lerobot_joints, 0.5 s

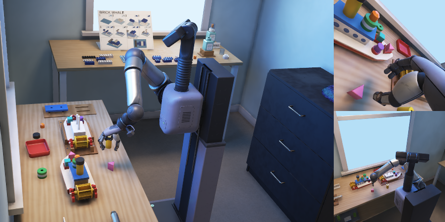R joints 139 -10 63 100 104 72 -57, 410 143 103, 1 2 -100, 91 -41 0, 39, tips 12 13 105, 20 65 105, 6 65 105, -8 34 55. Torso joints 624. Base. Camera 757 1561 1063, -34 -82 -46, -94 33 11
{"j1.pos": 139.0, "j2.pos": -10.1, "j3.pos": 62.9, "j4.pos": 99.7, "j5.pos": 103.7, "j6.pos": 72.2, "j7.pos": -57.3, "grip.pos": 49, "thumb_x.pos": 12.2, "thumb_y.pos": 13.2, "thumb_z.pos": 104.6, "index_x.pos": 20.4, "index_y.pos": 65.0, "index_z.pos": 104.9, "middle_x.pos": 5.6, "middle_y.pos": 64.8, "middle_z.pos": 105.0, "ring_x.pos": -8.4, "ring_y.pos": 33.6, "ring_z.pos": 55.4, "t1.pos": 623.9, "forward.pos": 0.0, "left.pos": 0.0, "turn_left.pos": 0.0}

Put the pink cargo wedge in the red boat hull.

{"j1.pos": 135.9, "j2.pos": -14.5, "j3.pos": 61.9, "j4.pos": 98.6, "j5.pos": 100.8, "j6.pos": 69.7, "j7.pos": -56.9, "grip.pos": 48, "thumb_x.pos": 12.4, "thumb_y.pos": 13.2, "thumb_z.pos": 104.6, "index_x.pos": 20.4, "index_y.pos": 65.2, "index_z.pos": 104.9, "middle_x.pos": 5.6, "middle_y.pos": 64.9, "middle_z.pos": 105.0, "ring_x.pos": -8.4, "ring_y.pos": 33.6, "ring_z.pos": 55.5, "t1.pos": 624.0, "forward.pos": 0.1, "left.pos": 0.2, "turn_left.pos": 0.0}
